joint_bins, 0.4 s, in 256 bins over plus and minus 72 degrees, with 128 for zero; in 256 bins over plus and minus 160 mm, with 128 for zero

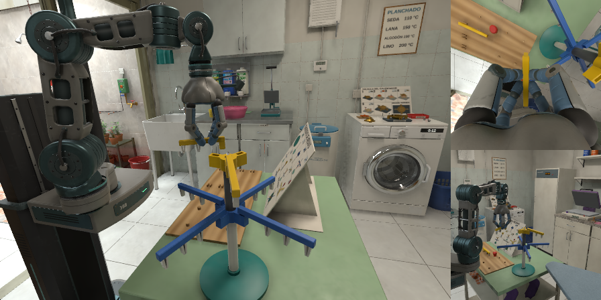R joints 48 -76 0 94 1 86 136, 458 25 319, 0 0 -100, -34 -94 0, 16, tips 0 -18 156, 18 0 156, 0 18 156, -18 0 156. Torso joints 592. Base. Camera 676 -520 471, -28 91 -30, 96 28 -5

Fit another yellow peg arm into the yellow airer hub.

120 148 123 127 126 134 131 2 128 128 128 128 128 128 128 128 128 128 128 128 128 128 128 128
